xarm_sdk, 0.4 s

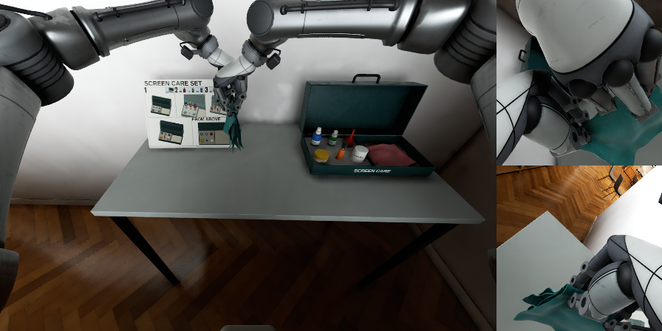R 653 51 281, 14 0 -99, 1 100 0, 0, tips 17 40 134, 26 54 136, 8 56 136, -11 46 61. L 739 47 280, 13 0 -99, -3 100 -1, 0, tips 17 -40 134, 27 -53 135, 7 -54 135, -11 -47 60. Base. Head 0 42. Camera 140 1 523, 74 0 -67, 0 -100 0
right.set_servo_cartesian([652.7, 50.9, 280.8, 180.0, 8.1, 179.4])
right.set_gripper_position(0)
right.move_thumb(16.8, 40.2, 134.0)
right.move_index(26.3, 53.9, 135.6)
right.move_middle(7.5, 56.4, 135.5)
right.move_ring(-10.7, 46.0, 60.6)
left.set_servo_cartesian([738.8, 47.4, 280.2, -179.7, 7.6, -178.4])
left.set_gripper_position(0)
left.move_thumb(16.8, -39.8, 134.0)
left.move_index(27.2, -53.1, 135.4)
left.move_middle(7.1, -53.7, 135.2)
left.move_ring(-10.9, -46.8, 60.3)
base.move(0.0, 0.0, 0.0)
head.move(0.0, 42.0)

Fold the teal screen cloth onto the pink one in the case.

right.set_servo_cartesian([652.8, 49.9, 280.2, 179.9, 8.1, 179.3])
right.move_thumb(21.7, 79.4, 113.7)
right.move_index(19.2, 33.3, 125.4)
right.move_middle(5.0, 37.1, 123.7)
right.move_ring(-10.7, 45.5, 60.5)
left.set_servo_cartesian([740.6, 47.9, 280.2, -179.8, 7.8, -178.3])
left.move_thumb(21.7, -79.6, 113.1)
left.move_index(18.5, -33.0, 124.7)
left.move_middle(4.2, -33.9, 123.0)
left.move_ring(-10.9, -46.9, 60.3)
base.move(17.4, -128.9, -0.1)
head.move(0.0, 41.8)
